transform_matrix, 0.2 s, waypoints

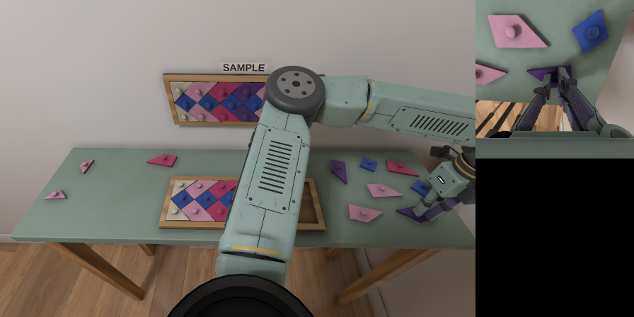R 525 -437 27, 0 0 -100, 9 -100 0, 10. Base. Camera 235 2 510, 67 2 -74, 3 -100 0
matrix: 0.996 0.092 0.001 0.525 0.092 -0.996 -0.001 -0.437 0.001 0.001 -1.000 0.027; gripper: 0.010
base: 0.000 0.000 0.000

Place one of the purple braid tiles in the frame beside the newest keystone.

matrix: 0.996 0.092 0.001 0.525 0.092 -0.996 -0.001 -0.437 0.001 0.001 -1.000 0.034; gripper: 0.000
